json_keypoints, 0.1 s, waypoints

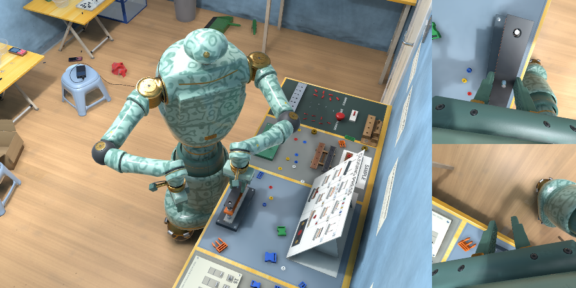R 492 -267 118, 0 0 -100, -100 -1 0, 27. L 511 -25 139, 0 0 -100, -72 -69 0, 35. Base. Camera 1425 -498 1479, -63 26 -73, 38 93 1
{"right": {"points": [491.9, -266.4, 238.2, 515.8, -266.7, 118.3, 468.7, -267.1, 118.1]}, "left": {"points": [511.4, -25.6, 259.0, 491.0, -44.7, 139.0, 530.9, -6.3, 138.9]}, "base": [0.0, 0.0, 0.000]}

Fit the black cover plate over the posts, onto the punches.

{"right": {"points": [491.7, -265.5, 238.7, 515.5, -265.7, 118.8, 468.5, -266.4, 118.7]}, "left": {"points": [511.2, -25.5, 251.0, 503.6, -32.7, 131.0, 518.3, -18.2, 131.0]}, "base": [0.5, -0.2, 0.000]}
